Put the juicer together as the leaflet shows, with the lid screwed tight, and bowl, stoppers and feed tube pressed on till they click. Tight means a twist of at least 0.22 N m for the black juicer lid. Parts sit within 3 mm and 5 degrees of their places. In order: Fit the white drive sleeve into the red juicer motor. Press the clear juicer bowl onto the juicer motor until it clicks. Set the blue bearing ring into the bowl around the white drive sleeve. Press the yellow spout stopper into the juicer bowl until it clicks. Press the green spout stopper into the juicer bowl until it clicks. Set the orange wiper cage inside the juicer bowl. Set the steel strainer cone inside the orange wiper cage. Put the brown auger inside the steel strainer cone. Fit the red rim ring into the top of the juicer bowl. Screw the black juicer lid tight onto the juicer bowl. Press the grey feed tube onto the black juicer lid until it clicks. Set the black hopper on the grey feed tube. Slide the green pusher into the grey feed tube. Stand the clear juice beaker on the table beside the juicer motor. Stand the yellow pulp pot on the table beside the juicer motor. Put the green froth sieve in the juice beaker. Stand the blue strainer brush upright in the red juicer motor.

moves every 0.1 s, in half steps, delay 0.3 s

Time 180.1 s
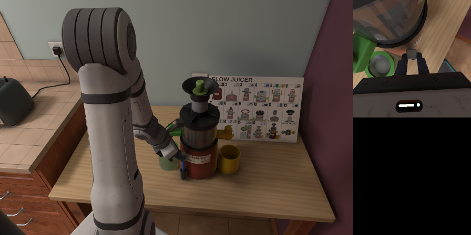C539 R497667394546586521541501409021e469534340

R500500500500500500508
hold
hold
R495492496
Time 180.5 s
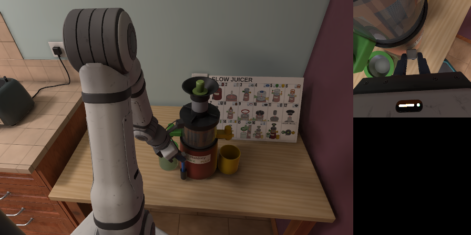C539 R497668394546586521541501409028e469534340

R488478493
R471460486498500503540
R449446475497500508540
R430442467493500512540
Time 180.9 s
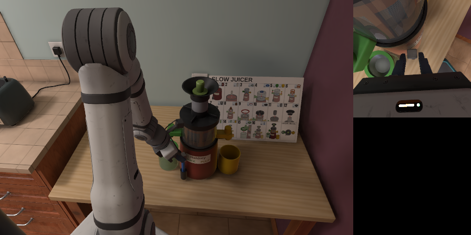C539 R497667394546586521541501409029e468534340

R417450462490500520540
R412458461490500525540
R414462462491500523540
R428470467491500519540
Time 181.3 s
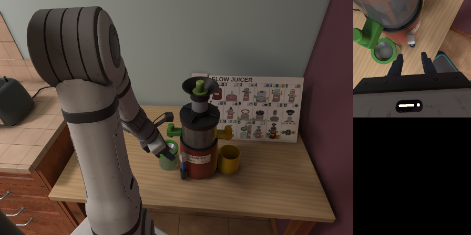C539 R485656388540590518541501409046e466529324

R449480478492500514540
R473488490494500508533
R491494496
hold
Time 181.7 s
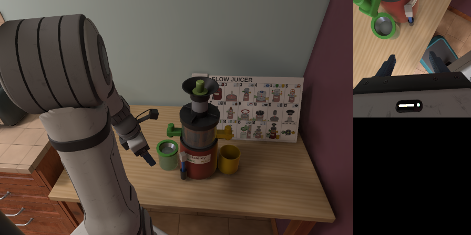C539 R468648381526596513541501409082e466528309

hold
hold
hold
hold
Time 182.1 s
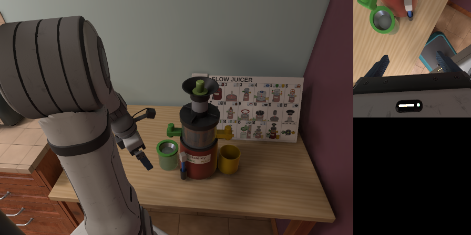C539 R466647380524596511541500409110e467528307

hold
hold
hold
hold
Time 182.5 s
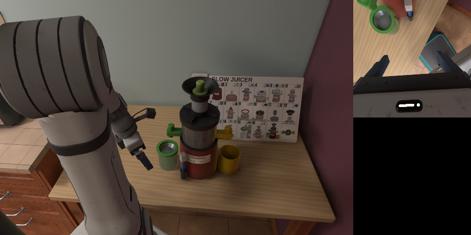C539 R466647380524596511541500409110e467528307

hold
hold
hold
hold
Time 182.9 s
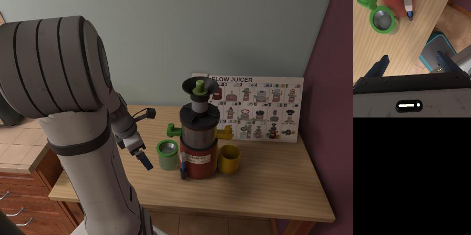C539 R466647380524596511541500409110e467528307

done
